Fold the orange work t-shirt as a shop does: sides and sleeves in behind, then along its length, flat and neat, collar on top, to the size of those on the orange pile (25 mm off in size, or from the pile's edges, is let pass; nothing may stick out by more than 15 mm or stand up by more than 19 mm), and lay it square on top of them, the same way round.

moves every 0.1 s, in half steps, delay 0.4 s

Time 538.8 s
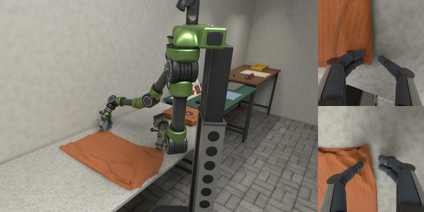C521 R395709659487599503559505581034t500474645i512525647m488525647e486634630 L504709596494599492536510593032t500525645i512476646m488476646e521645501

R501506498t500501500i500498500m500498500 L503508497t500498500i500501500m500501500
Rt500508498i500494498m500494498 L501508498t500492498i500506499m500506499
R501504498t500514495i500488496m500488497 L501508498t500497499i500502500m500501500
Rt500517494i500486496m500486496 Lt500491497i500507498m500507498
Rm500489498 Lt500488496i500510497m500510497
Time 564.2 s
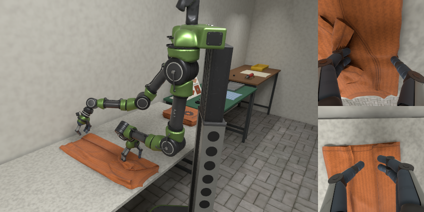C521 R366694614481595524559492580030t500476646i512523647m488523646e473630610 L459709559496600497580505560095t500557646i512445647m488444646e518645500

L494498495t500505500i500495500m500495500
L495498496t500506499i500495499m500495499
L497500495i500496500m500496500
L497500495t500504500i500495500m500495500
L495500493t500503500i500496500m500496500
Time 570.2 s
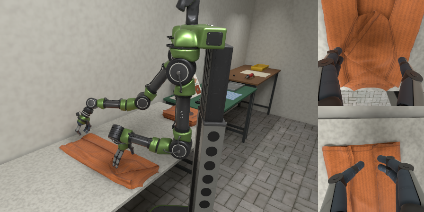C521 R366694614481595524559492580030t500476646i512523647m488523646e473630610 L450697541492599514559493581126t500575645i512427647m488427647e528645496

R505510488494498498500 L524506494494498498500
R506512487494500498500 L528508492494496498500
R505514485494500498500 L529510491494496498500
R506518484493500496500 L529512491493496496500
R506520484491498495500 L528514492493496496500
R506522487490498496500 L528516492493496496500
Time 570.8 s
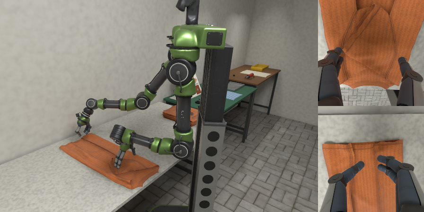C521 R366696612482596521558494581030t500476646i512523647m488523646e473630611 L453698540493599511558495581126t500575645i512427647m488427647e529645495

R506524487490500496500 L525518493493496496500
R506524490490500496500 L521518494493496496500
R504524490493500496500 L520520496493496496500
R502524491494500498500 L517520496
R504524493 L514522496
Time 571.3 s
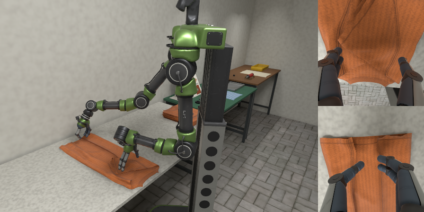C521 R367700609484598515558497582030t500476646i512523647m488523646e471628611 L459701538496600506555497583126t500575645i512427647m488427647e534645494

R504524493 L511522496
R502522494 L510520498
R501518496 L507518498
R503516497 L504516498
L503510500
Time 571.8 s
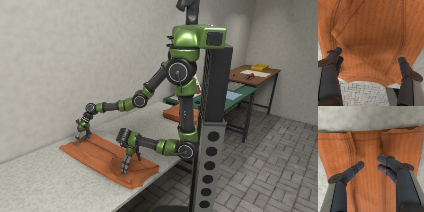C521 R368706607487599510558499581030t500476646i512523647m488523646e469627611 L462705537498600502553499585126t500575645i512427647m488427647e536644493

hold
hold
hold
R503500500
R502502501 L501502498
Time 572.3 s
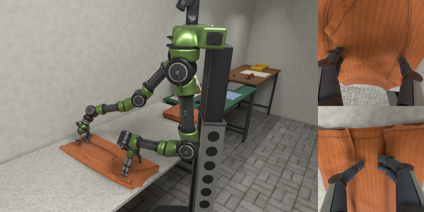C521 R368709607486599510558499582030t500476646i512523647m488523646e467625611 L463709537498600502553499585126t500575645i512427647m488427647e536644492

R502504501 L501504498
R502504501 L501506498
R500504500
R500504500 L502504501
R500506500m500501501 L502504501
R502506501 L502506501
R503506500 L501506498
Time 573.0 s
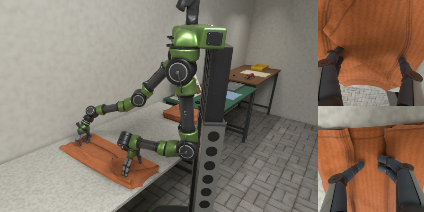C521 R368710607486599510558499581030t500476646i512523647m488522646e467625611 L463710537498600502553499585126t500575645i512427647m488427647e536644492

R507504498 L505506497
R511504494 L508506494
R513506491 L512506492
R518506489 L515506489t500499500i500501500m500501500
R519506487m500502502 L517504486
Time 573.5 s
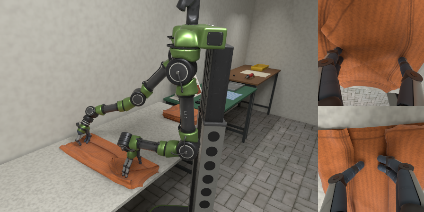C521 R367711607487599511558499581029t500476646i512523647m488522646e466624611 L463711537497600502553499585126t500575645i512427647m488426647e536644492

R522508487m500503502 L520504486
R522508484 L520504486t500499501m500502501
R522508484m500504502 L520504486
R522510484 L519506484m500503501
R523510486 L520506486i500502501
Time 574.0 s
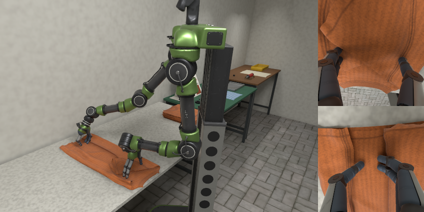C521 R369711605486598511558499581029t500476646i512523647m488521646e468626610 L465711536497600502554500584126t500575645i512426646m488426646e538644492

R523510486m500505502 L520504486t500498501
R522510487 L520504486
R522510487 L517506486
R520510489m500505502 L516506487
R519510490m500505502 L515506489t500498500m500502501
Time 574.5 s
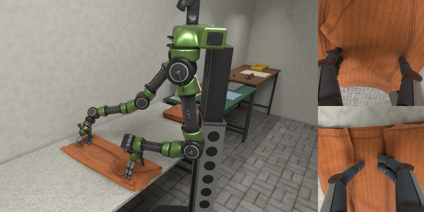C521 R372711603486598511558499582029t500476646i512523647m488521646e472629609 L468711533497600502553500585126t500575645i512426646m488426646e542643491

R515510492m500506502 L513504491
hold
Lt500498501m500503502
hold
hold
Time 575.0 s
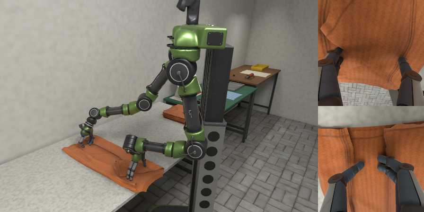C521 R375711600486598511558499581029t500476646i512523647m488522646e476632608 L471711531497600502554500584126t500574645i512427647m488427646e546642491

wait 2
Rm500505503
R510508498
R512508495 L507506495
R514508493 L509506492i500501500m500503500
R515510492 L512504492
R516510490 L513504491t500499500
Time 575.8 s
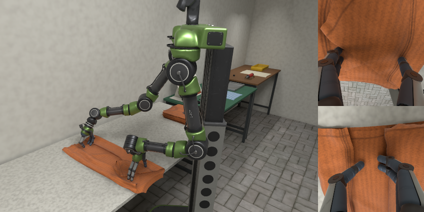C521 R375710600486598511558499582030t500476646i512523647m488523647e477632608 L472711530497600502554500584126t500574646i512427647m488427647e546642490

R519510490m500505501 L513506491m500502501
R519508490 L515506489
R519508490 L515504489
R516508490 L515504489m500502501
R518510489 L515504489
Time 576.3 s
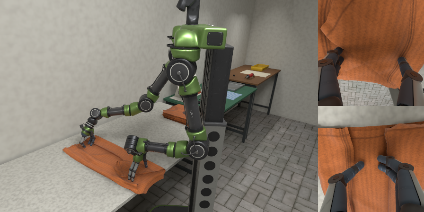C521 R377710599486598511558499582030t500476646i512523647m488523647e478633608 L473711529497600502554500584126t500574646i512428647m488428646e547642490

R516510490m500503501 L515506489
R516508490m500502501 L515506489t500500501i500500501m500502501
R515508492 L513504491
R515508492 L512504492
Rm500501501
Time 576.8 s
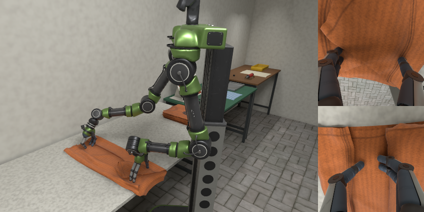C521 R379710597486598511558499582031t500476646i512523647m488525647e481634607 L475711527497600502554500584126t500574645i512427646m488427647e550641490

R510508495 L508506497i500501500
Lt500498500
Rm500501501
hold
Rm500500501 Li500502500
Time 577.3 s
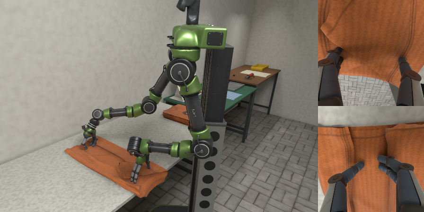C521 R381710596486598511558499582031t500476646i512523647m488524647e483635607 L477711526497600502554500584126t500575646i512426647m488427647e552640490

hold
R507504498 L504502498
R507490498 L504486498502500501500m500503501
R506474500m500500502 L504472498500500506500
R503460500499498502500m500500501 L504460498501500508500
R503454500499496502500 L501456498501500511500i500501500
R504456498499490502500m500499499 L494456500502502513500t500493502i500506502m500504501
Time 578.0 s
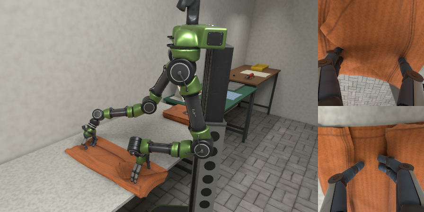C521 R381710596487598511558499582030t500476646i512523647m488524647e484636606 L477711526497600502554500584126t500574645i512427646m488427647e552640490

R501460496500484503500 L485460503503506515500t500496500i500504500m500503499
R497464495500478503500m500500499 L468464504501506517500t500493502i500506502m500504501
R495466493500476503500t500499500i500501500m500501499 L451468505503508518500t500484504i500513503m500512503
R495468493500474503500 L435470508503508518500t500499500i500499500m500499500
R495470490499474504500t500499500i500502500m500501500 L425470507503508521500t500493501i500505501m500506501
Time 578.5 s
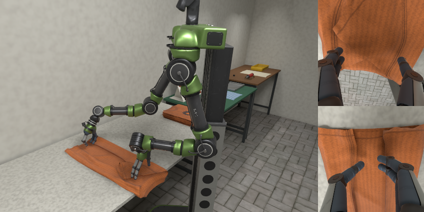C521 R382703595485598510555500583030t500476646i512523647m488523647e486637607 L477703526490599503554503584122t500570647i512431647m488431648e556639489

R495472490499472504500i500501500 L421472509503508521500t500507496i500497497m500497497
R496472489497470503500 L421474509503508521500t500503497i500499498m500499498
R496474489499470502500 L423476507503510515500t500503497i500499498m500499498
R496476489499468504500t500499500i500501500m500501500 L425478507504510511500t500498499i500503499m500502499
R495478490499468504500 L425478507502510507500t500495500m500504500
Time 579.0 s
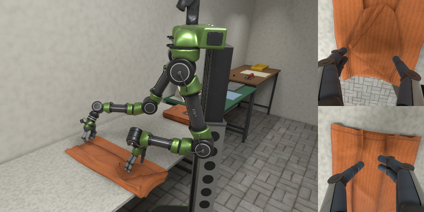C521 R381696594481598507539501592032t500475646i512524647m488524646e484636607 L464696527477597506558509581106t500561648i512438649m488438649e551641491

R495478490499466504500 L423478507503510505500t500495500i500504500m500504500
R495478490499466504500 L421480509503510505500t500495500i500505500m500505500
R496478489499466504500 L420480507503510505500t500495500i500505500
R496480489499466504500 L420482507503510505500t500495500i500505500m500504500
R496482489499466504500 L420482507502510507500t500495500i500505500m500505500
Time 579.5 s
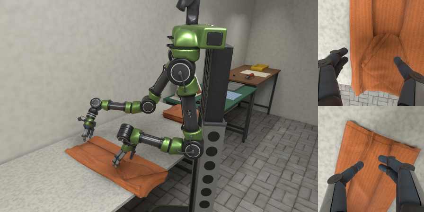C521 R379692592478598502520502598033t500474646i512525647m488525647e482635608 L449692528469594510562513578105t500562645i512440647m488439647e540644494

R495484490499466504500 L420484507502510507500t500495500i500505500m500505500
R494484489499464504500t500499500i500501500m500501500 L418484509500512506500t500495500i500505500m500505500
R495486488499464504500 L418486509502512504500t500496500i500504500m500505500
R496486489499466504500 L420486507502510504500t500495500i500505500m500505500
R495488490499466504500 L420488507504510501500i500504500m500505500
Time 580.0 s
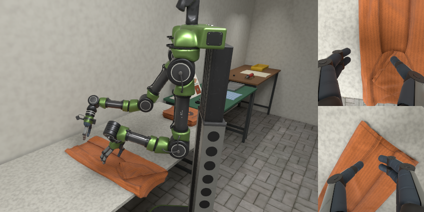C521 R378687589475597496495503600034t500474646i512525647m488525647e478633608 L432688530466593514567513573091t500554645i512447647m488445647e524646497

R495488490500466503500 L423488507504510498500t500495500i500505500m500505500
R495488490500466503500 L423488507504510495500t500496500i500504500m500505500
R496490489499468502500 L423488507502510494500t500492500i500506500m500506500
R496490489497468503500 L424490508504510493500t500480497i500516499m500515499
R496490489499468504500 L427490508502508491500t500495500i500505500m500505500
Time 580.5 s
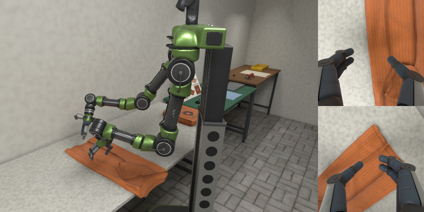C521 R376685587474596488467503594036t500473646i512526647m488526647e471628609 L412685532465592519573514567076t500547645i512454646m488453647e502643500

R497492492499470504500 L431490506504508493500t500498500i500502500m500503500
R497492492499470504500t500499500i500501500m500501500 L432490505502508494500t500504501i500500501m500501500
R497492492499472504500 L435492505502508494500i500501500
R498492490499472504500 L437494506502508494500t500498500i500504500m500504500
R497494492500474503500 L439494506502508494500t500493499i500505499m500505499
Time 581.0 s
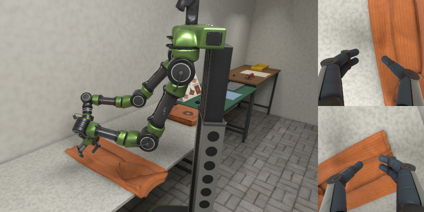C521 R375683585475595482447503585036t500473646i512526647m488526647e466625609 L398683534471593523578509562050t500532644i512466646m488465646e486638501

R498496493499476502500 L442494506502508494500t500496500i500504500m500503500
R498494493500476503500 L445494505501508496500t500494499i500505499m500505499
R499496492499478502500 L451496505501506496500t500486497i500512498m500512498
R499494492500480503500 L454496505501506496500t500499500i500501500m500501500
R500496494500484503500 L462496504501504496500t500490498i500509499m500508499
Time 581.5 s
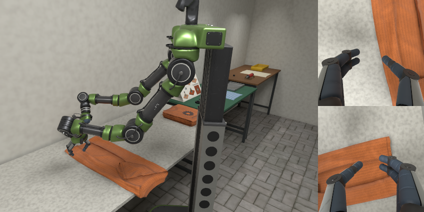C521 R374682583477594476431501572037t500472646i512527647m488527647e461620608 L384682535477594526582504558049t500533645i512467646m488467646e469629502

R500496497500488503500 L475496502t500505502i500498501m500498501
Li500498501m500499501
hold
Lm500498501
hold
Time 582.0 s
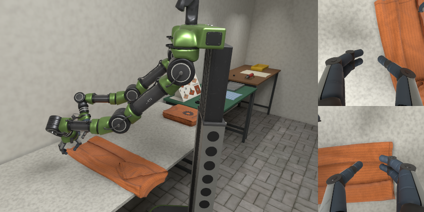C521 R373681581479594473421500561037t500472646i512527647m488527647e457616607 L372682536482594529584500554032t500524644i512475646m488474645e453616503

hold
hold
hold
L504496501
hold
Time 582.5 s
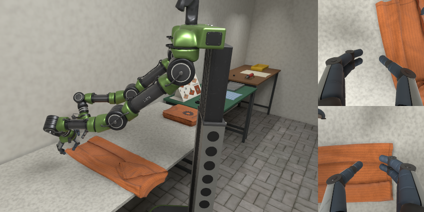C521 R373681581480594472419500558037t500472646i512527647m488527647e456615607 L371682536483594529585499553038t500528645i512473646m488473647e451613504

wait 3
B501502496
B503509487
B507519473
B510528460
L501500493 B514535449
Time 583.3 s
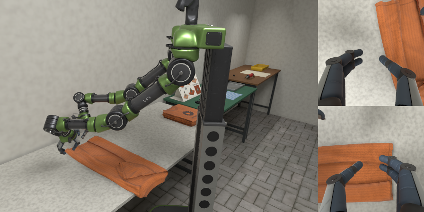C521 R373681581480594472419500558037t500472646i512527647m488527647e456615607 L371682537483594529585499553038t500528645i512473646m488473647e451613504

B516542440
B519547432
B521550426
B522551423
R503500500 B521551423
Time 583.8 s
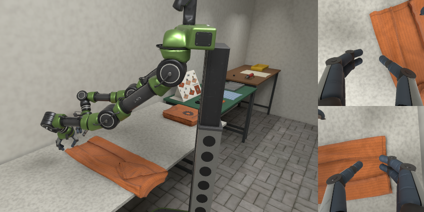C521 R373681591476594475427500569037t500472646i512527647m488527647e458615606 L365682547486594531591500542038t500528645i512473646m488473647e441613504

B520549426
B519546432
B517541439
B514535448
B511528459
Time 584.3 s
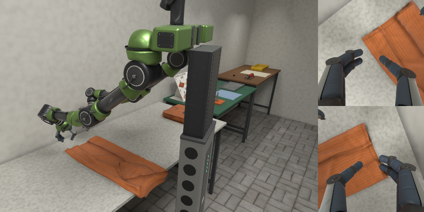C521 R376681611470594482449500586037t500472646i512527647m488527647e462615602 L356682571496594533599499515038t500528645i512473646m488473647e419613508

B507519472
B503510485
hold
hold
hold
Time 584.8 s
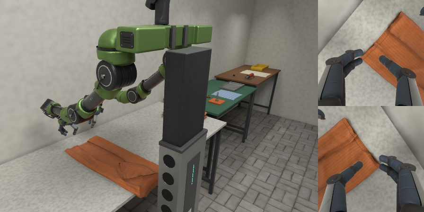C521 R381681624467594489467500594037t500472646i512527647m488527647e465615598 L354682588502594533600499496038t500528645i512473646m488473647e402613515

hold
hold
hold
L503498497
hold
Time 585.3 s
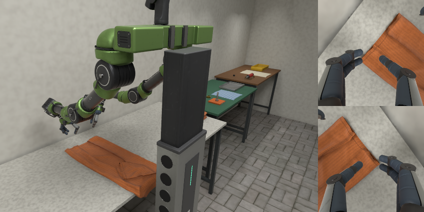C521 R383681625467594489468500595037t500472646i512527647m488527647e465615598 L355682590502594533600500494038t500528645i512473646m488473647e401613516

hold
hold
hold
hold
R503500497 L503500497
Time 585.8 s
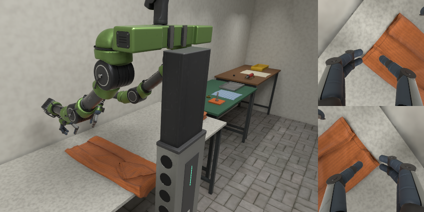C521 R382681625467594489468500595037t500472646i512527647m488527647e465615598 L355682590503594533600499494038t500528645i512473646m488473647e401613516

R503508497e495504503 L503508497e495502503
R503524497e495518503 L503524497e495518503
R504542498e493534505 L503542497e493532505
R503556500e492540506 L501556498e492538506
R501560498e493542505 L503560500e492542506
R501556498e493544505 L503556500e495544506
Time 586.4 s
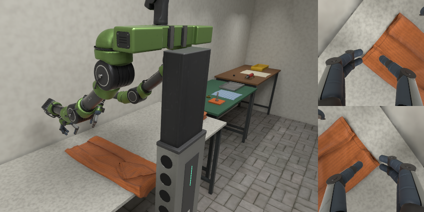C521 R382682625467594489468500595037t500472646i512527647m488527647e465615598 L355683590503594533600499494038t500528645i512473646m488473647e401613516

R501552498e495546503 L504552498e496546505
R501550498e495546503 L503550497e495546503
R504550498e495546503 L503550497e495546503
R503544497e497548503 L503544497e496548502
R503530497e497542503 L503530497e499542502
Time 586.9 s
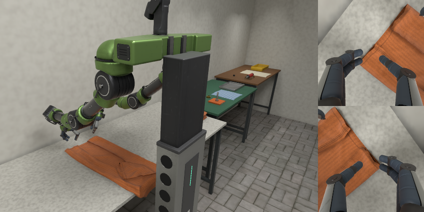C521 R382694625467594489468500595037t500472646i512527647m488527647e465625598 L355695590503594533600499494038t500528645i512473646m488473647e400623517

R501514498e497524503 Le499526502
hold
hold
hold
hold
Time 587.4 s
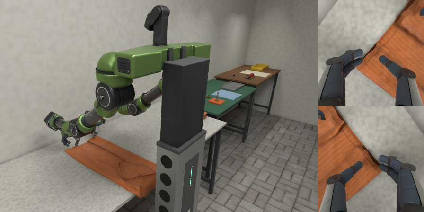C521 R382704625467594489468500595037t500472646i512527647m488527647e465636598 L355704590503594533600499494038t500528645i512473646m488473647e401634516

hold
R503502500 L498502499
R502504501 L497504497
R500508503498498499500 L494508495501500498500
R497512503 L491510492
R496514505498498499500 L488512492500500497500
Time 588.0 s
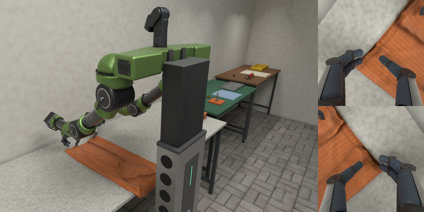C521 R382704625467594489468500595037t500472646i512527647m488527647e465637598 L355704590503594533600499494038t500528645i512473646m488473647e401636516

R496516505497498500500 L488512492
R496514505496498499500 L488514492
R497512503 L489512491501500498500
R499508502 L491510492
R503506500e461424530 L495506493501500498500
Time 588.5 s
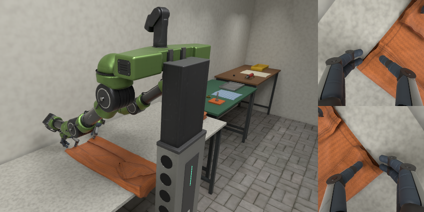C521 R382706626468594488467501594037t500472646i512527647m488527647e463634600 L353706589503594534600498494038t500528645i512473646m488473647e398633517

Re469434524 L500502494
hold
hold
hold
hold
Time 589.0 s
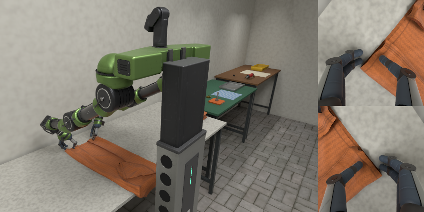C521 R380710627468594486466503594038t500472646i512527647m488527647e456623605 L350710588505594534600497494038t500528645i512473646m488473647e393625520

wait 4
R508496494 L507498495
R508498494 L507500495
hold
hold
Rm500499500
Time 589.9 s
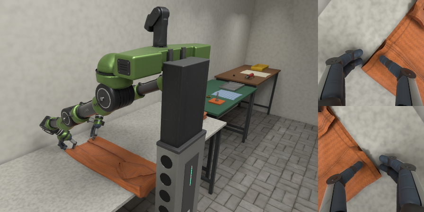C521 R380710627469594486466503594038t500472646i512527647m488527647e454617607 L350710588505594534600497494038t500528645i512473646m488473647e391621521

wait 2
Le501508498
Le501508498
Le503506497
Lm500499501
hold
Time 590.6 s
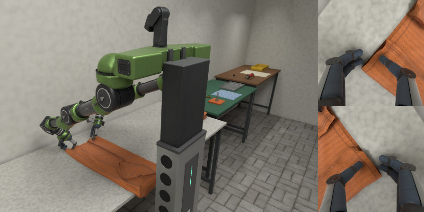C521 R380710627469594486466503594038t500472646i512527647m488527647e454616607 L350710588504594534600497494037t500528645i512473646m488474646e390619522

Rm500499500
Lm500498501
hold
hold
hold
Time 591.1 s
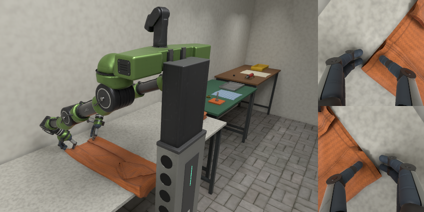C521 R380710627469594486466503594038t500472646i512527647m488527647e453615607 L350710588505594534600497494037t500528645i512473646m488474647e390620521

R507498492
hold
R507500492 L510500495
R508500494
hold
L507498495m500498501
L507498495
Rm500498500
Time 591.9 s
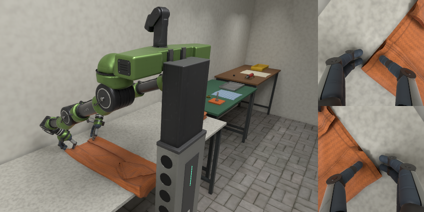C521 R380710627468594486466503594037t500472646i512527647m488527646e452614607 L350710588505594534600497494037t500528645i512473646m488473647e390619522

hold
Lm500497501
hold
Rt500501500i500499500m500500501 Lm500499500
R507500492t500505499i500496499m500497500 L510500495t500496499i500503499m500503499
Rt500511497i500492498m500493499e512534489 Lt500490497i500508498m500508498e505512497
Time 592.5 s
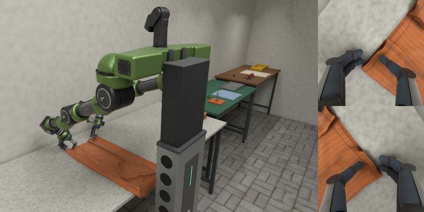C521 R380710627468594486466502594037t500472646i512527647m488526646e452613608 L350710588505594534600497494037t500528645i512473646m488473647e390619522

R506502490t500519493i500486496m500486496e523558483 L512500495t500481494i500514496m500515496e512526492
R509502489t500519493i500485496m500484496e532578475 L512498495t500480493i500516496m500517496e518534489
R510500488t500520491i500483494m500482494e531572476 L512496495t500481492i500516495m500517495e516530490
Rt500511496i500489497m500488497e519542484 L512496495t500491497i500509498m500509498e511520494
R509496489t500503501i500495500m500494500 L512496495t500501503i500502501m500502501e505512497
R508496491500500500500t500496504i500501502m500500502 L511498496t500506505i500497503m500498502e504508498
R508498491t500492505i500504503m500504502 L510498495t500507505m500498502
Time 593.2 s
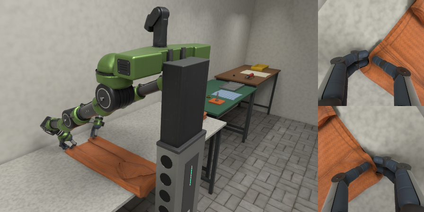C521 R380711626469594486466503594000t500495638i512509642m488510642e456623604 L351711588505594534600497494000t500506638i512490642m488491642e393625520

R507498492t500492505i500505503m500504502 L508498497i500497502m500498502
R507498492t500493503m500505502 L510498495t500503502i500497502m500498502
R505500491t500494503i500504502m500505503 Lt500505502i500495502m500496502
R505500491t500501500i500498500m500501501 L511500496t500500501i500500501m500500501
R506502490t500508497i500493497m500496499 Lt500494498i500505499m500505499
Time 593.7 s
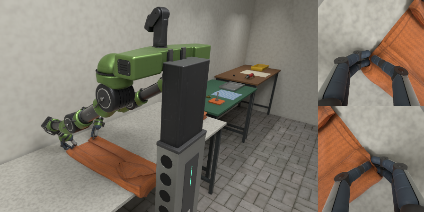C521 R381711625469594486466503594001t500491642i512510644m488509644e459628602 L352711588505594534600497494003t500510643i512490644m488490644e395628519

Rt500516492i500486494m500489496 L510502498t500485494i500512496m500511496
R507502492t500522488i500482492m500483493 L508502497t500479488i500518492m500517492
R507500492t500520488i500484492m500483492 L508500497t500482490i500516493m500516493
R507500492t500520488i500484492m500483492 L510498495t500483490i500514493m500517492
R507500492t500520487i500483491m500482491 L511498496t500481488i500515492m500519491
